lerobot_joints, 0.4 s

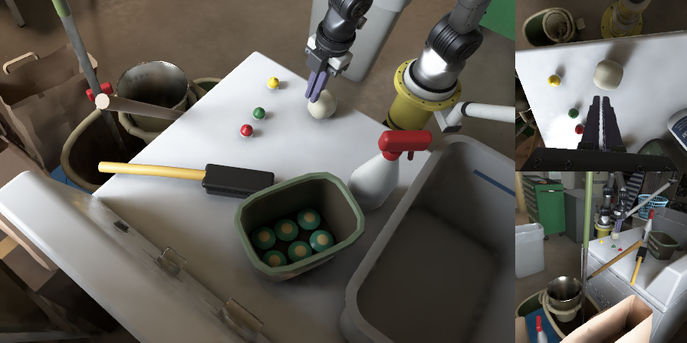R joints -20 9 8 106 -4 54 -12, 366 123 1000, 8 -2 -100, -57 82 -6, 4. Camera 591 666 1637, -11 -49 -86, -99 13 5
{"j1.pos": -20.4, "j2.pos": 9.0, "j3.pos": 8.0, "j4.pos": 105.7, "j5.pos": -3.6, "j6.pos": 53.7, "j7.pos": -12.4, "grip.pos": 5}

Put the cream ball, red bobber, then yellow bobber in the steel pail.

{"j1.pos": -19.6, "j2.pos": 7.4, "j3.pos": 7.7, "j4.pos": 106.8, "j5.pos": -2.1, "j6.pos": 56.0, "j7.pos": -8.9, "grip.pos": 77}
